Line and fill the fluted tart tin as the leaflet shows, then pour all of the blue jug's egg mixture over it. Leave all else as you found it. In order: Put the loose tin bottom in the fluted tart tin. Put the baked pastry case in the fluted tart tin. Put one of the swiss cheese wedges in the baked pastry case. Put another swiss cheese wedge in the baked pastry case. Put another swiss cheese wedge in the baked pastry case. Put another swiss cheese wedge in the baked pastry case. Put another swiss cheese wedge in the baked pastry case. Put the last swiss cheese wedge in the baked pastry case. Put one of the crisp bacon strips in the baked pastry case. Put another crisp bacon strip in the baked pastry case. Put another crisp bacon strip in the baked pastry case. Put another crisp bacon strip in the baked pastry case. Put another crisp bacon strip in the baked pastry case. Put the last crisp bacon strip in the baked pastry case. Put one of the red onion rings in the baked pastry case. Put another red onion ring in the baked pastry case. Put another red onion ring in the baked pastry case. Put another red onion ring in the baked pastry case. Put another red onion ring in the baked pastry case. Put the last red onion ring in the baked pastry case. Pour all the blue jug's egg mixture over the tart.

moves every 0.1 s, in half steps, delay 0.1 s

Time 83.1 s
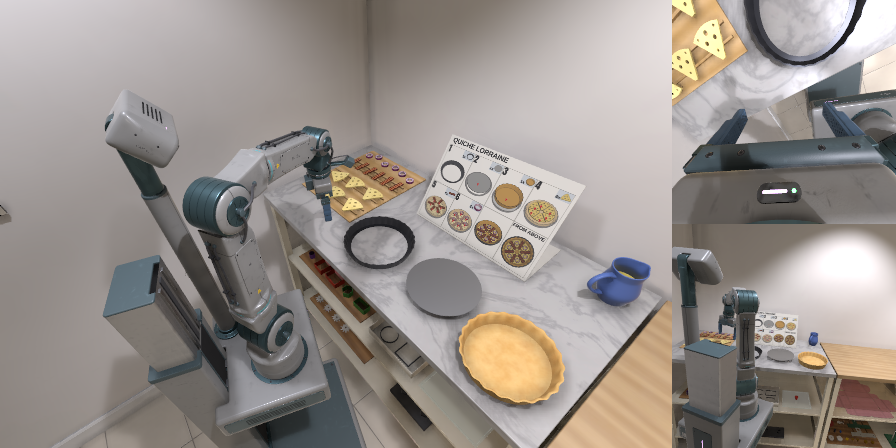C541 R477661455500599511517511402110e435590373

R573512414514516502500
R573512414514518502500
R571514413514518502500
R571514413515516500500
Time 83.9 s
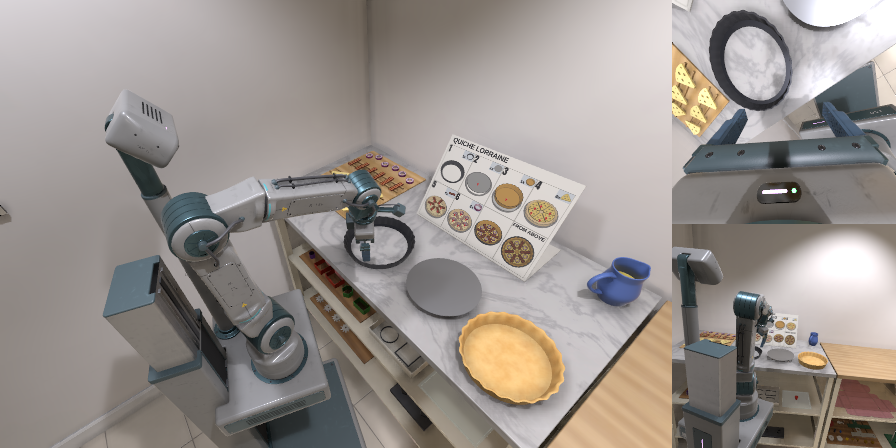C541 R506666420503595530495530405110e428591361

R572522416515518498500
R572524416513518497500
R569524419511516499500
R563522426511514499500
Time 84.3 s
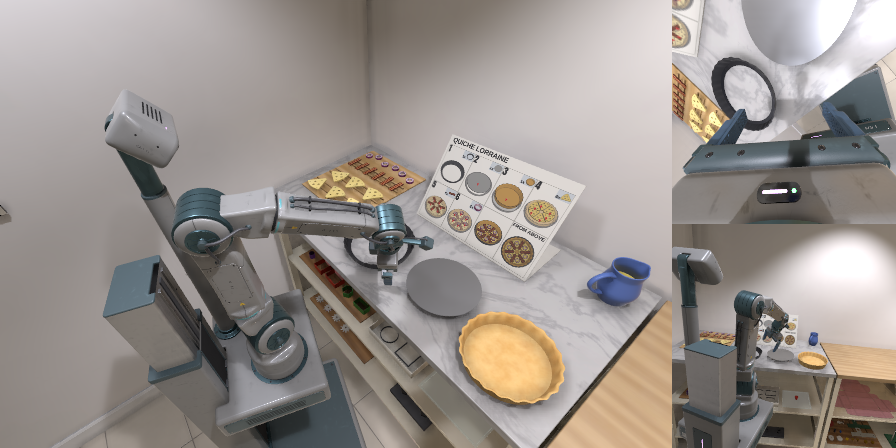C541 R520671402508592539484540410110e432591363

R551516441511512499500
R538512458507508498500
R521506477502506499500
hold
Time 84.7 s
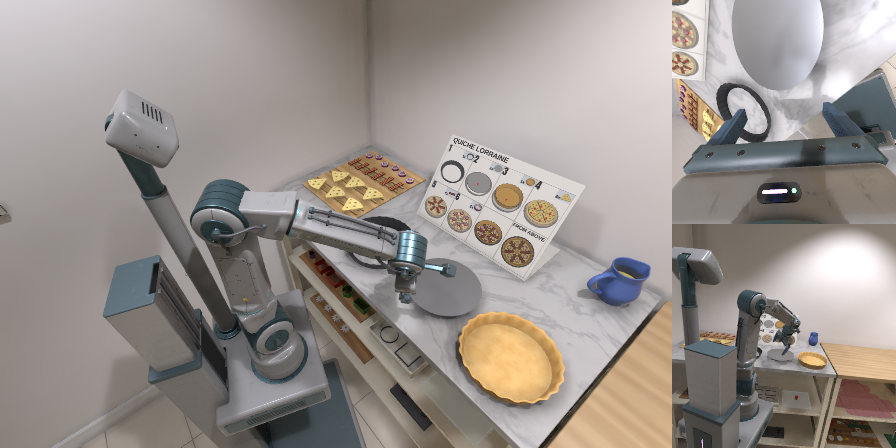C541 R529674391511589544478545414110e440590367

hold
hold
hold
B499500499
R500500500 B494500492
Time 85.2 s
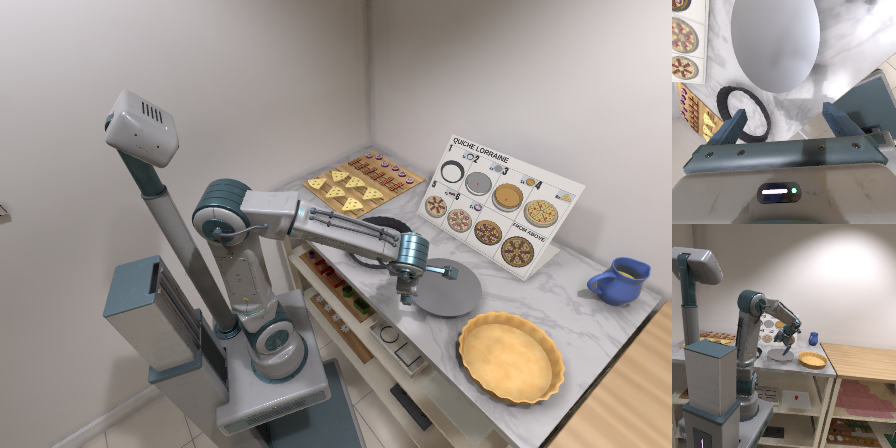C541 R530675391512589544477545414110e440590368

B484500480
B473501464
R497498497 B462502450
R499500498 B453503439
